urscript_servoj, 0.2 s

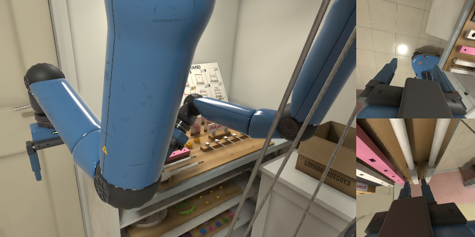R joints -12 7 84 43 -83 97, 465 23 65, -2 69 -72, -100 -3 -1, 30. L joints 11 8 105 0 -113 -11, 469 290 132, 0 0 -100, 0 -100 0, 94. Torso joints 802. Base. Camera -127 353 483, 76 -53 -37, -57 -82 2
servoj([-0.2129, 0.1168, 1.4633, 0.7540, -1.4466, 1.7000]) # right
rq_move(174) # right
servoj([0.1881, 0.1481, 1.8313, 0.0004, -1.9794, -0.1866]) # left
rq_move(0) # left
set_torso([0.802])
set_base([0.000, 0.000, 0.0000])

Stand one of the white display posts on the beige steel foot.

servoj([-0.2219, 0.1101, 1.4586, 0.7686, -1.4124, 1.7284]) # right
set_base([0.000, 0.000, -0.0003])
